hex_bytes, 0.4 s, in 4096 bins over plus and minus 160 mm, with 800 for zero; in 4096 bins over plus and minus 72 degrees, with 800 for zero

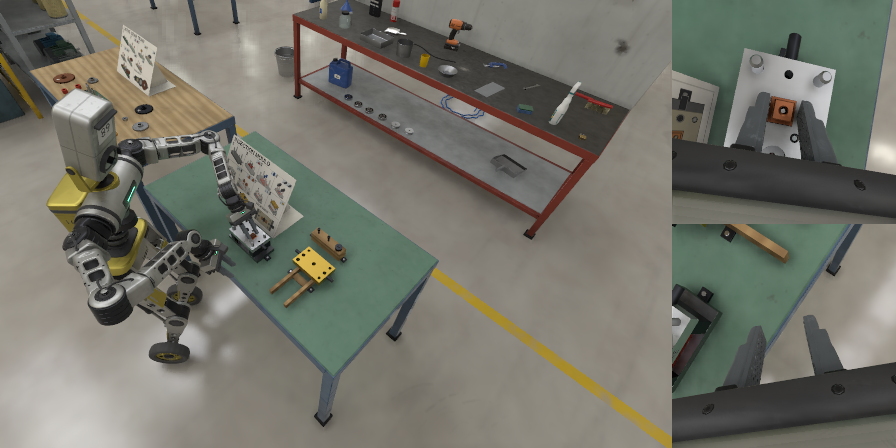R -308 1098 674, 50 87 2, 5 0 -100, 38. L -272 1162 891, 41 83 -38, -68 0 -73, 28. Base. Camera 2108, 5 77 64, 100 -7 0

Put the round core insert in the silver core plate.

800800800800800800A6F95474B5057F68077F8B77800800800
